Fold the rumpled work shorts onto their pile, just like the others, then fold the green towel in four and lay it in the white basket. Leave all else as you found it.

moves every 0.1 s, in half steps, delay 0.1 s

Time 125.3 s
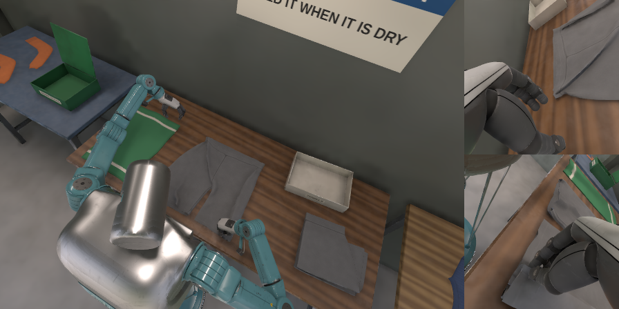C554 R518781342502600503416500555000t517545622i521556626m504552624e559744262 L447743476500600500400500500050t515486624i521421626m504421625e393717420

R517482486511500494500
R516484487509500493500
R510490491507500494500
hold
R500500500500500500500
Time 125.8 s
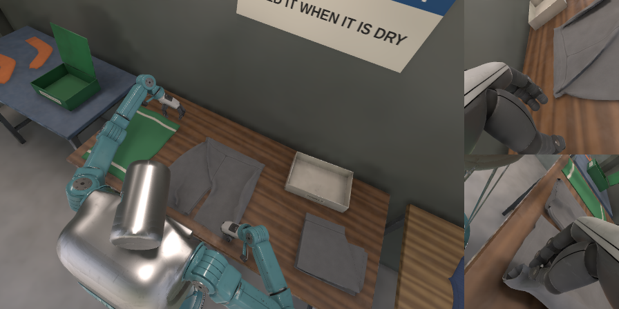C554 R522777339508599512416500555000t517545622i521557626m504552624e561734255 L447743476500600500400500500050t515486624i521421626m504421625e393717420

hold
hold
hold
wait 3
R513500495500500504500
R527500488502500512500
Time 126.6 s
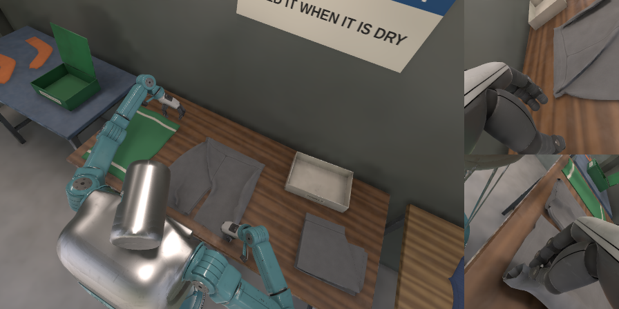C554 R522777339507599512416500555000t517545622i521557626m504552624e561734255 L447743476500600500400500500050t515486624i521421626m504421625e393717420

R532500485503498514500
R532500485503498514500
R530500487503498514500
R530500485501500513500
R530506487501500513500
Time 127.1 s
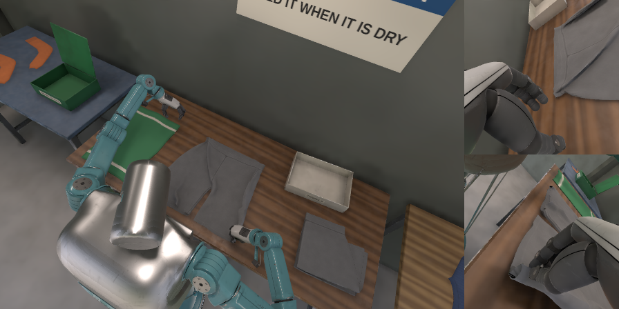C554 R531777335493599514417487554000t517545622i521557626m504552624e558731247 L447743476500600500400500500050t515486624i521421626m504421625e393717420

R526512489499500513500
R524516490499500513500
R524516490502500512500
R524516490502500512500
R524516490500498511500
